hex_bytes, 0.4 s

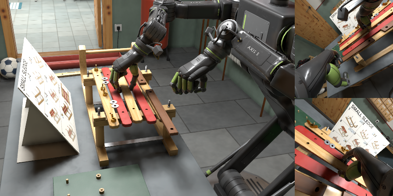R -59 547 1033, 0 100 1, -96 0 -27, 24, tips 16 25 124, 24 65 125, 6 64 125, -10 43 56, -22 42 51. L 145 490 895, 0 100 0, 97 0 26, 21, tips 17 -22 106, 17 -72 108, 6 -44 74, -10 -40 66, -21 -40 59. Base. Camera 703, 2 49 87, 100 -4 0

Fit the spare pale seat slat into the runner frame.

7E97FD7DF8047FA770E66800800800800800800800800800800800800800800800800800800800800800C67800800800800800800800800800800800800800800800800800800
